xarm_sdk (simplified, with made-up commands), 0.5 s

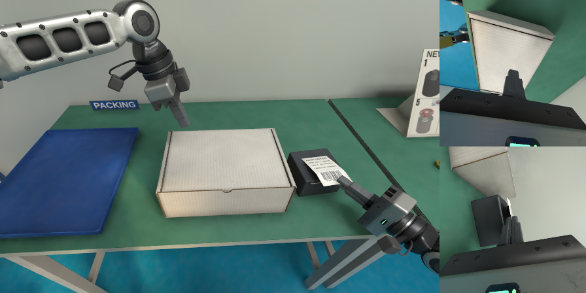R 401 -326 98, 85 53 0, 0 0 100, 0. L 512 51 220, 0 -26 -97, 100 -2 0, 0. Base. Head -4 44. Camera 122 -6 510, 72 -5 -69, -7 -100 0
right.set_servo_cartesian([401.3, -326.1, 97.6, 90.2, 0.1, 121.7])
right.set_gripper_position(1)
left.set_servo_cartesian([512.4, 51.3, 220.5, 179.8, 14.9, 88.7])
left.set_gripper_position(0)
base.move(0.0, 0.0, 0.0)
head.move(-3.9, 44.0)

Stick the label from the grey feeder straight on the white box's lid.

right.set_servo_cartesian([403.7, -307.5, 163.7, 89.7, 0.5, 120.3])
right.set_gripper_position(0)
left.set_servo_cartesian([512.6, 51.3, 220.4, 179.8, 14.9, 88.7])
base.move(0.1, -0.1, 0.0)
